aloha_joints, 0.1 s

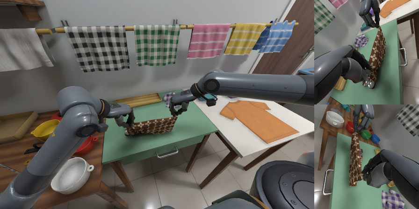R joints 79 111 -75 137 118 -42 -20, 457 -227 949, 2 4 -100, 56 83 5, 0, tips 17 46 120, 24 57 124, 6 50 122, -14 43 56. L joints 36 33 -29 136 53 -93 17, 455 10 952, 3 -4 -100, -56 82 -5, 0, tips 17 -44 122, 24 -57 124, 6 -55 123, -14 -43 57. Torso joints 554. Base. Head -17 40. Camera 131 -25 1318, 73 -23 -64, -30 -95 0
[0.623, 0.581, -0.504, 2.370, 0.928, -1.616, 0.303, 0.00, 0.017, -0.044, 0.122, 0.024, -0.057, 0.124, 0.006, -0.055, 0.123, -0.014, -0.043, 0.057, 1.372, 1.932, -1.313, 2.395, 2.067, -0.726, -0.346, 0.00, 0.017, 0.046, 0.120, 0.024, 0.057, 0.124, 0.006, 0.050, 0.122, -0.014, 0.043, 0.056, 0.554, 0.000, 0.000, 0.000, -0.302, 0.699]

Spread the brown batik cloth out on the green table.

[0.630, 0.579, -0.491, 2.369, 0.933, -1.615, 0.306, 0.00, 0.020, -0.064, 0.113, 0.023, -0.044, 0.119, 0.006, -0.045, 0.118, -0.013, -0.042, 0.057, 1.379, 1.935, -1.306, 2.383, 2.094, -0.729, -0.364, 0.00, 0.020, 0.062, 0.113, 0.023, 0.044, 0.119, 0.006, 0.045, 0.119, -0.013, 0.043, 0.057, 0.554, 0.000, 0.000, 0.000, -0.302, 0.699]
